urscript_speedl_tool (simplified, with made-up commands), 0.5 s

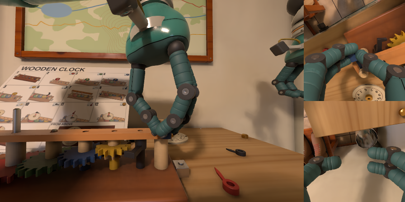R 370 -12 229, 0 100 0, 6 0 100, 34, tips 0 -26 130, 12 25 131, -12 25 131. L 15 28 138, 10 100 -1, -89 9 45, 0, tips 0 10 145, 12 -3 145, -12 -11 148. Base. Camera 123, 0 -2 100, 100 0 0

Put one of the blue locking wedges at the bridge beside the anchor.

right: speedl(in_tool([0.000, 0.000, 0.000, 0.00, 0.00, 0.00]), a=5)
right: rq_move(186)
right: set_thumb([0.000, 0.000, 0.000])
right: set_index([0.000, 0.000, 0.000])
right: set_middle([0.000, 0.000, 0.000])
left: speedl(in_tool([-0.004, 0.003, 0.001, -0.03, -0.05, 0.01]), a=5)
left: rq_move(254)
left: set_thumb([0.000, 0.000, 0.000])
left: set_index([0.000, 0.000, 0.000])
left: set_middle([0.000, 0.000, 0.000])
set_base([0.000, 0.000, 0.000])
